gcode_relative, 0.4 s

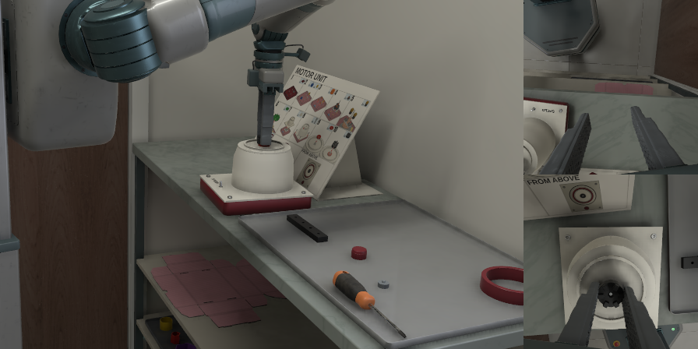R 575 53 152, 0 0 -100, -42 -91 0, 32. L 439 325 297, 1 -1 -100, -1 100 -1, 56. Base. Camera -429 -1273 554, 58 76 -28, 81 -59 5

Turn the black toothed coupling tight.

T1 G91 G1 X0.3 Y0.4 Z-0.1 A-0.5 B0.1 C-30.2 S23.7
